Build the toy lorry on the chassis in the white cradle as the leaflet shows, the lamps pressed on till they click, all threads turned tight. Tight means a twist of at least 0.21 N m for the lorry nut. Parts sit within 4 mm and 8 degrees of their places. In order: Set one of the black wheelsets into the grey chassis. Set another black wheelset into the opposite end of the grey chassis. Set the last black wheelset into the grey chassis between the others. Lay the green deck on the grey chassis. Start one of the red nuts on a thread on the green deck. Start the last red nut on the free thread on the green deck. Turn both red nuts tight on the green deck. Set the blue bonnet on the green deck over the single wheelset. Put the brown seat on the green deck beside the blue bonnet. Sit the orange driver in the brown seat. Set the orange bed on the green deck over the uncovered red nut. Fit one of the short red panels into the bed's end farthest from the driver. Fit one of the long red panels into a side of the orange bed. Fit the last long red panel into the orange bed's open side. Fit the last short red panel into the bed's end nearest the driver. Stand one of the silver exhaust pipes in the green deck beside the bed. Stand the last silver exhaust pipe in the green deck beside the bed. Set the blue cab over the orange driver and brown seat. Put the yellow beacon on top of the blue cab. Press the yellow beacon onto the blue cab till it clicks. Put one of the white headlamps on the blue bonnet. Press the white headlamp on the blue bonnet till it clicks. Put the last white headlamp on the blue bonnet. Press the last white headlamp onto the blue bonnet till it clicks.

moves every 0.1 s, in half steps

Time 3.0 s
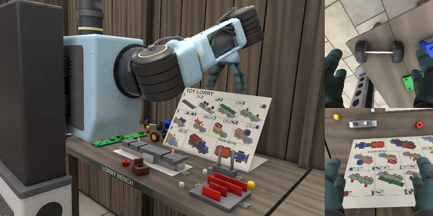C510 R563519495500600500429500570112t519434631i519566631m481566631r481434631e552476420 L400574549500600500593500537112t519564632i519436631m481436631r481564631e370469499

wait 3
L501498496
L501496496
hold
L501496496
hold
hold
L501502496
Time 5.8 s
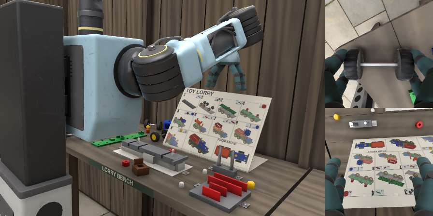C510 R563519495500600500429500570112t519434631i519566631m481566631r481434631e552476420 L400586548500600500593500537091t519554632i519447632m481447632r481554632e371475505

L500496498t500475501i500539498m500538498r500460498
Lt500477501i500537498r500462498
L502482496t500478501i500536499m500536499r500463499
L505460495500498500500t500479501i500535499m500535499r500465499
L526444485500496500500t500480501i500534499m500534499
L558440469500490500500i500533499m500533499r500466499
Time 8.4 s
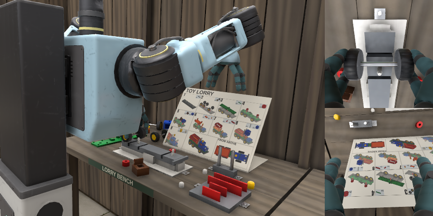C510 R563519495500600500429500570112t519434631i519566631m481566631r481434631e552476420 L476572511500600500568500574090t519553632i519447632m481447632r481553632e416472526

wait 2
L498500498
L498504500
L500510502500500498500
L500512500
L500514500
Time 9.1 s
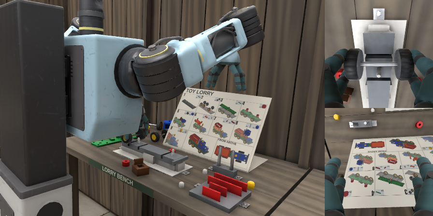C510 R563519495500600500429500570112t519434631i519566631m481566631r481434631e552476420 L476574511500600500568500574090t519553632i519447632m481447632r481553632e417473526

L498514498
L498514498
L498512498
L500512498
L500512498
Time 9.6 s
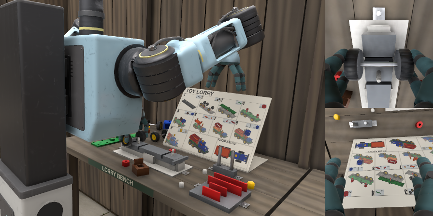C510 R563519495500600500429500570112t519434631i519566631m481566631r481434631e552476420 L476577511501600500568500574090t519553632i519447632m481447632r481553632e418474527

L500514498
L498514498e505516507
L498514498e501522510
L498514498e497526512
L498514498e499522510
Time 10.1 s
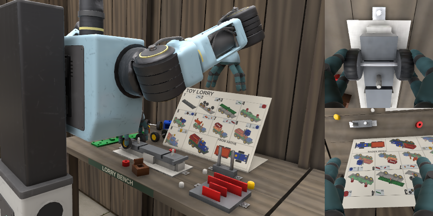C510 R563519495500600500429500570112t519434631i519566631m481566631r481434631e552476420 L476580511500600500568500574090t519553632i519447632m481447632r481553632e419477528

L500512498e503518506
L500512498
L498512498
L498512498
hold
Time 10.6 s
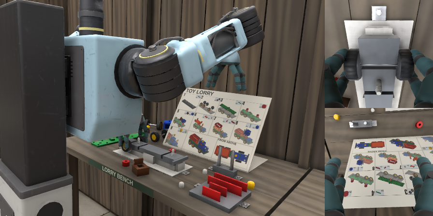C510 R563519495500600500429500570112t519434631i519566631m481566631r481434631e552476420 L476583511500600500568500574090t519553632i519447632m481447632r481553632e420479529

hold
L498498498
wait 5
L500500498t500486501i500522501m500522501r500477501
Lt500496501i500506501m500506501r500493501
L500498498t500501500i500499500m500499500r500501500
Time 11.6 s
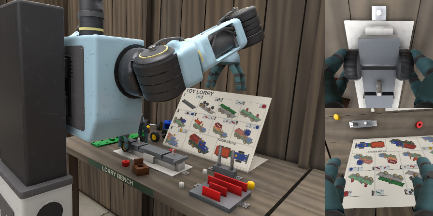C510 R563519495500600500429500570112t519434631i519566631m481566631r481434631e552476420 L476583511500600500568500574093t519554632i519445632m481445632r481555632e420479529

Lt500503500i500497500m500497500r500503500
Lt500505500i500495500m500495500r500505500
Lt500509500i500491500m500491500r500509500
Li500493500m500493500r500507500
hold
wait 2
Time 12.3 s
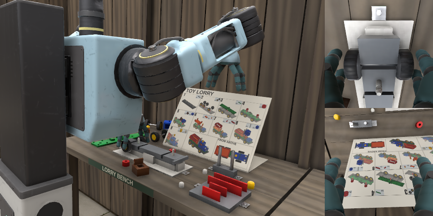C510 R563519495500600500429500570112t519434631i519566631m481566631r481434631e552476420 L476583511501600500568500574112t519564632i519436632m481436632r481564632e420479529

hold
L500498498
L498492498t500500499
L496472501
L485454508500496500500
L459450523500486500500
L430460544500476500500
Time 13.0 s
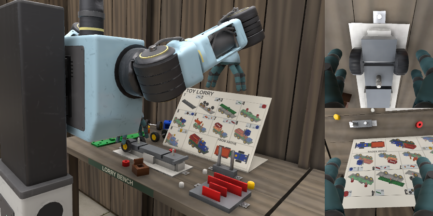C510 R563519495500600500429500570112t519434631i519566631m481566631r481434631e552476420 L474577513501600500566499575112t519564631i519436632m481436632r481564632e414477528

L397474564500466500500
L377484577500460502500
L380492574500460502500
L393496561500464502500e369568451
L405500552500468502500e421512452
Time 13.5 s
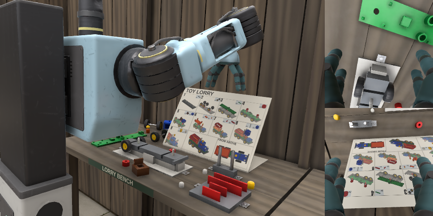C510 R563519495500600500429500570112t519434631i519566631m481566631r481434631e552476420 L452573527502600500545500589112t519564631i519436632m481436632r481564632e381488521

L397498562499464504500e456442446
L382494576501456504500e473412440
L394490587502442502500
L426490593502432502500
L484492593502420502500
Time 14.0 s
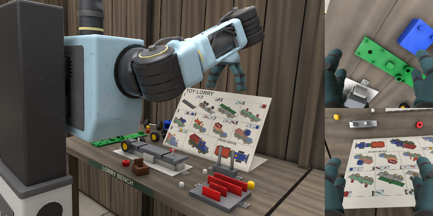C510 R563519495500600500429500570112t519434631i519566631m481566631r481434631e552476420 L433573542501600499514500599112t519564631i519436632m481436632r481564632e375477511

L541494588502414502500
L573494578502412502500e530598562
L578494566502416500500e559550560
L575494558502424500500e586490551
L578494550502430498500
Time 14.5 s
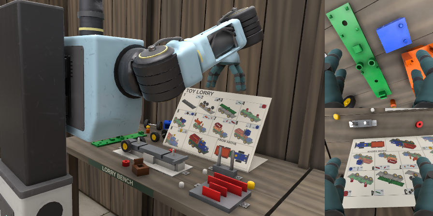C510 R563519495500600500429500570112t519434631i519566631m481566631r481434631e552476420 L443572558499600500457500590112t519564631i519436632m481436632r481564632e383488522

L581496546502436498500
L576498540500446498500
L551498525500464498500
L529500512
L510498501
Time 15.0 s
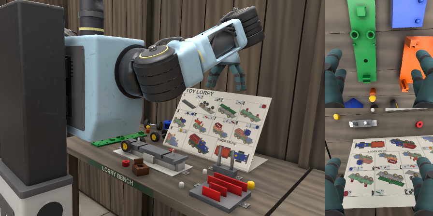C510 R563519495500600500429500570112t519434631i519566631m481566631r481434631e552476420 L456571566499600499429500571112t519564631i519436632m481436632r481564632e399482527

hold
hold
hold
B503504493
B509513479
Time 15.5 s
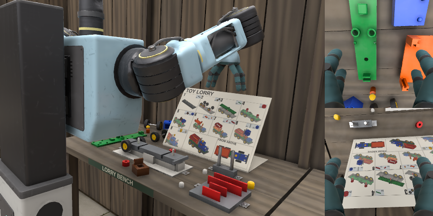C510 R563519494500600500429500571112t519434631i519566631m481566631r481434631e552476420 L457571566500600500429500571112t519564631i519436632m481436632r481564632e400482528

B517524461
L499504504500500500500 B523533447
L499504506 B526537439
B527537439
B524532447
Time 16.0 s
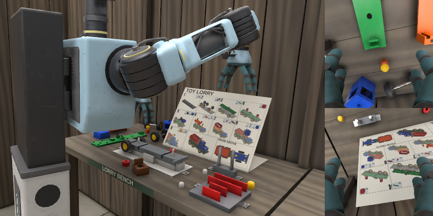C510 R574519492500600500444500583112t519434631i519566631m481566631r481434631e549476420 L483572583500600500444500583112t519564631i519436632m481436632r481564632e420482555

B517524461
B508512479
hold
hold
hold
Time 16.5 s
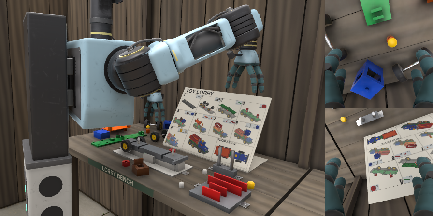C510 R579518489500600500450500587112t519434631i519566631m481566631r481434631e548476419 L495571586500600500450500587112t519564631i519436632m481436632r481564632e429482565

hold
hold
hold
hold
hold
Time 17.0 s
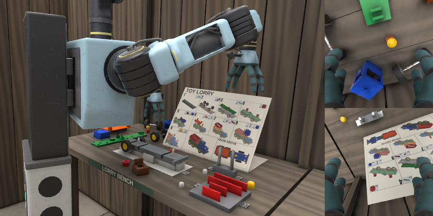C510 R579519490500600500450500587112t519434631i519566631m481566631r481434631e548476420 L495572587500600500450500587112t519564631i519436632m481436632r481564632e429482565

hold
hold
hold
L498496500
L491492505502498500500
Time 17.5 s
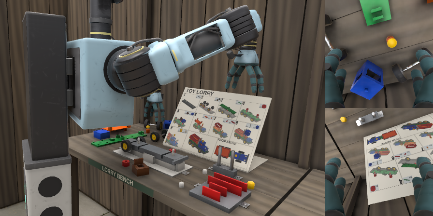C510 R579519490500600500450500587112t519434631i519566631m481566631r481434631e548476420 L495572587500600500450500587112t519564631i519436632m481436632r481564632e429482565

L482482514504492501500
L470472527506486501500
L459462539508480501500
L445456550508474499500e457492492
L433450554508470499500
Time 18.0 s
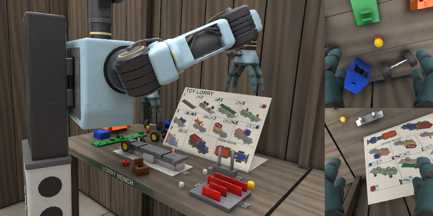C510 R579519490500600500450500587112t519434631i519566631m481566631r481434631e548476420 L489566593500600504442497581112t519564631i519436632m481436632r481564632e423481564

L423448553508466499500
L417450548506462499500
L416456540502458500500e433518488
L420466530498458498500e433528488
L427476517496460498500e439540490
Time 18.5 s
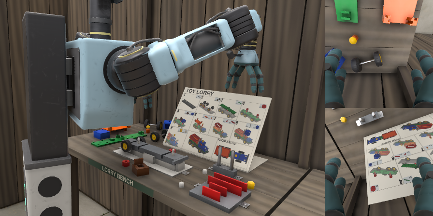C510 R579519490500600500450500587112t519434631i519566631m481566631r481434631e548476420 L473557603501600506423496563112t519564631i519436632m481436632r481564632e409484561

L441486507492464497500e446552493
L456494494490468497500e458560497
L476500485490472499500e473568503
L497502477490478499500e487568506
L516500472490482499500e502572514
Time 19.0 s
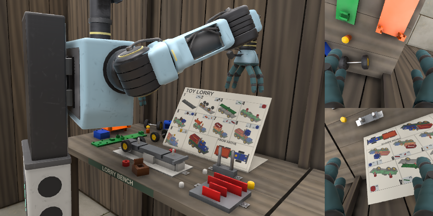C510 R579519490500600500450500587112t519434631i519566631m481566631r481434631e548476420 L465556603503600501410502544112t519564631i519436632m481436632r481564632e400494560

L530496472492488501500e516566514
L540490471494492501500
L544484473
Re499502506 L543478475500498502500e536534517
L541474477502500502500e536526515
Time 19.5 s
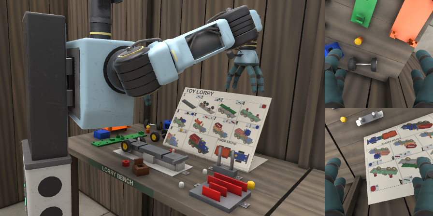C510 R579519490500600500450500587112t519434631i519566631m481566631r481434631e548476420 L472554598502600496408503539112t519564631i519436632m481436632r481564632e404505563

L539470481506500503500e536516517
L532472484506502503500e532510514
L526476489506500503500e527506511
L517482492e519502508
hold
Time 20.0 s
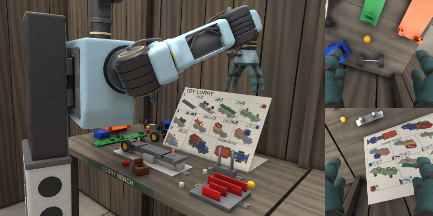C510 R579519490500600500450500587112t519434631i519566631m481566631r481434631e548476420 L479549595500600500408500539112t519564631i519436632m481436632r481564632e409507565

hold
hold
hold
L502500500
L511512509
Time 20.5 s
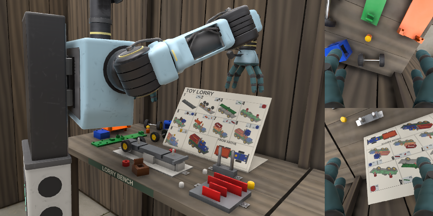C510 R579519490500600500450500587112t519434631i519566631m481566631r481434631e548476420 L479549596500600500408500539112t519564631i519436632m481436632r481564632e410507565

L523530523
L541552541
L555572557
L562586564502502500500
L561592562
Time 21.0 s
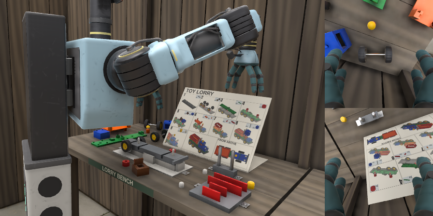C510 R579519490500600500450500587112t519434631i519566631m481566631r481434631e548476420 L489561606500600499408500539112t519564631i519436632m481436632r481564632e421512568

L545586546
L527574528
L511550511
hold
hold
